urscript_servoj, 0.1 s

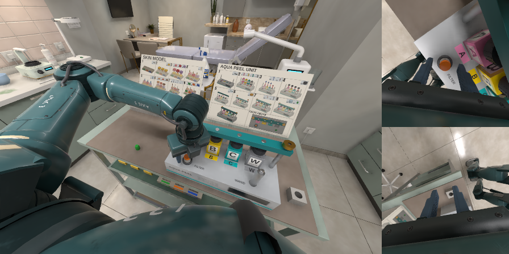R joints 113 79 -93 119 -76 106 -38, 350 -353 225, 0 0 -100, -98 18 0, 31. L joints 94 39 -94 132 -96 93 -42, 335 130 110, 12 11 -99, 71 -71 1, 53. Torso joints 403. Base. Camera 107 30 476, 68 26 -68, 36 -93 0
servoj([1.9792, 1.3813, -1.6144, 2.0773, -1.3263, 1.8427, -0.6622]) # right
rq_move(183) # right
servoj([1.6361, 0.6730, -1.6462, 2.2958, -1.6712, 1.6286, -0.7367]) # left
rq_move(133) # left
set_torso([0.403])
set_base([0.000, 0.000, 0.0000])

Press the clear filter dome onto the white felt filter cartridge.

servoj([1.7054, 0.6715, -1.5635, 2.2682, -1.5408, 1.6809, -0.7221]) # left
rq_move(107) # left
